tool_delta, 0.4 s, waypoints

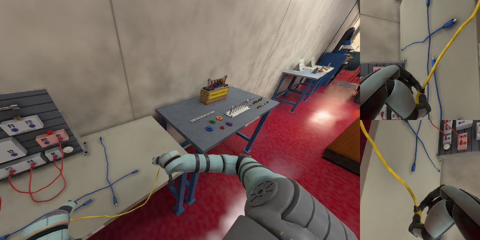R -64 551 394, 23 82 53, -96 8 28, 3, tips 15 27 90, 15 48 92, 6 37 54. L -389 552 147, -54 83 -14, 15 -7 -99, 2, tips 14 -28 89, 15 -48 91, 5 -37 54. Base. Head -38 31. Camera 638, 3 57 82, 100 -5 0

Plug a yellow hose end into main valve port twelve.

R513552425483500464497t501508497i501493496m500500500 L453501472520499541498t501493498i501506497m500500499 B500500500
